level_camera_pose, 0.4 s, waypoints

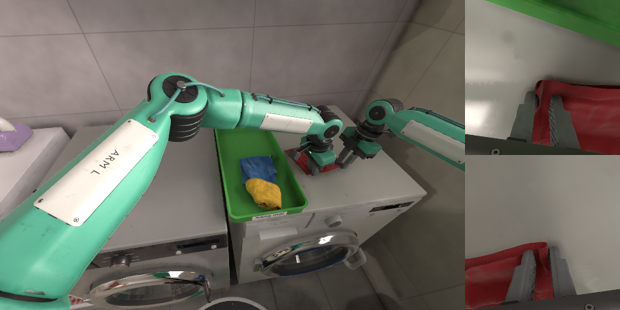R 390 495 454, -19 98 -4, 29 1 -96, 17. L 276 495 422, 19 98 6, -30 0 95, 16. Base. Head 0 45. Camera 510, 0 71 71, 100 0 0
R598624364481598496529501404017 L569624356519598506470500595016 B500500500 E500500

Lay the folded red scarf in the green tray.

R597625367481598495528500404003 L568625359519598505470501595004
